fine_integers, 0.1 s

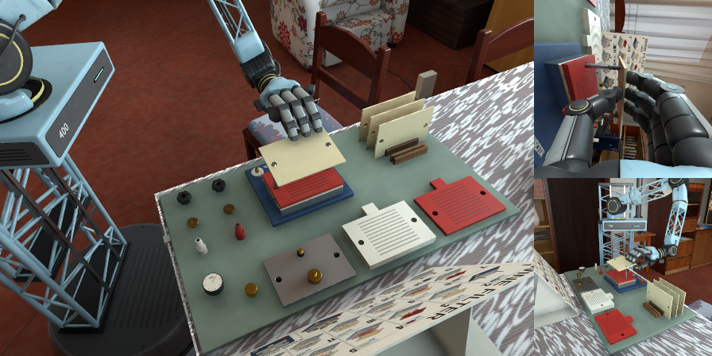R 645 49 156, 41 -91 -8, 4 -7 100, 0, tips 0 -12 175, 30 10 178, 0 10 178, -30 10 177. Base. Camera 630 -607 709, -9 68 -73, 100 3 -9
64537,4851,15579,16208,3490,3169,0,0,-1158,17550,3034,1020,17786,0,986,17802,-3034,981,17726,0,0,0

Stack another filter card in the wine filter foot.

64486,4773,13461,16577,3601,3084,39,0,692,16609,3034,38,17388,0,-85,17390,-3034,19,17278,0,0,1
